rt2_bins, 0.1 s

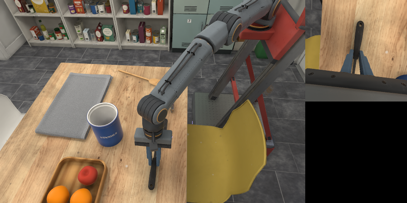R 521 732 25, 0 18 -98, 100 0 0, 19. Camera 452 1080 779, 11 -66 -74, -99 -12 -4

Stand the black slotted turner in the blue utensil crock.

0 134 127 143 135 130 128 255
